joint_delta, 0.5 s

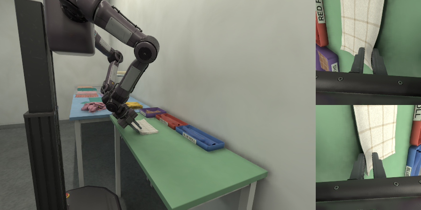R joints 60 14 -141 94 -2 -72 51, 356 -66 25, 67 0 -75, 75 0 67, 14. L joints 58 23 -146 97 24 -69 28, 356 114 25, 67 0 -74, -74 -1 -67, 14. Torso joints 871. Base. Camera 74 -933 365, 41 89 -21, 91 -42 3

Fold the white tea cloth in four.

R491489482510514477507500 L480492480503571483453499 B500500500
